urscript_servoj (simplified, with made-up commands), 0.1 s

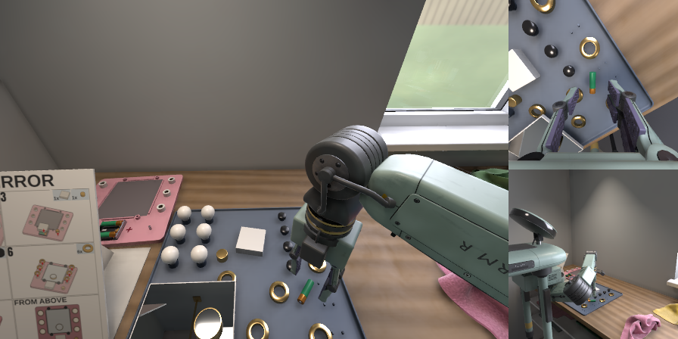R joints 105 110 -53 139 -49 97 80, 442 -105 75, 0 0 -100, -61 -80 0, 49. Torso joints 497. Base. Camera 244 0 444, 83 0 -56, 0 -100 0
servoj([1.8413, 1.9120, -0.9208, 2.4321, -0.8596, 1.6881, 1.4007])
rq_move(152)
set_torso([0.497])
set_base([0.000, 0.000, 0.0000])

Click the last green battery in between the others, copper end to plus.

servoj([1.8393, 1.8916, -0.9697, 2.4718, -0.9051, 1.6591, 1.4187])
rq_move(199)
set_base([0.000, 0.000, -0.0002])
